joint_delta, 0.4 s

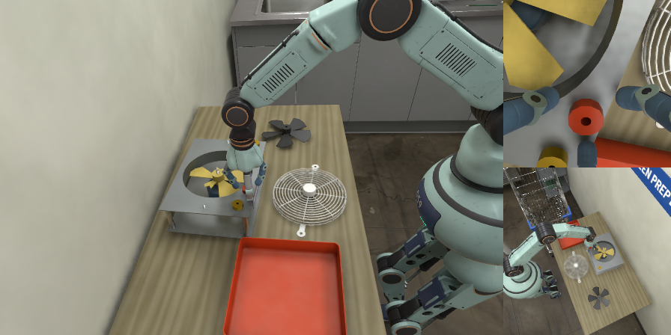R joints -1 42 85 0 47 -162, 566 9 920, 0 1 -100, -96 30 0, 55, tips 0 -35 147, 30 17 147, -32 19 147. Torso joints 303. Base. Camera 449 660 1563, 11 -75 -65, -99 -9 -7

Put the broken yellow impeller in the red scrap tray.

R512502449497548534498t500500500i501500500m502498499 B500500500
